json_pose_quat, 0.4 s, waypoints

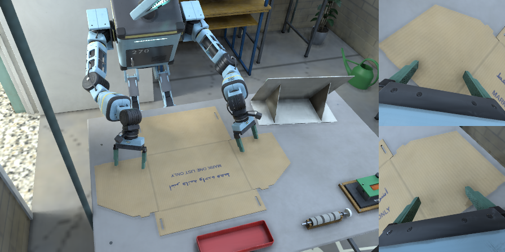R 781 -216 39, 50 -17 -85, -42 -90 -7, 110. L 785 339 34, 47 24 -85, 55 -83 6, 110. Base. Camera 1626 -221 1108, -67 21 -71, 27 96 3
{"right": {"position": [0.781, -0.216, 0.039], "rotation": [0.028, 0.936, -0.218, 0.274], "gripper": 0.110}, "left": {"position": [0.785, 0.339, 0.034], "rotation": [0.048, -0.919, -0.284, -0.270], "gripper": 0.110}, "base": [0.000, 0.000, 0.000]}

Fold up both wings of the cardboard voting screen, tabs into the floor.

{"right": {"position": [0.781, -0.216, 0.020], "rotation": [0.027, 0.936, -0.217, 0.275]}, "left": {"position": [0.785, 0.340, 0.015], "rotation": [0.047, -0.919, -0.284, -0.270]}}
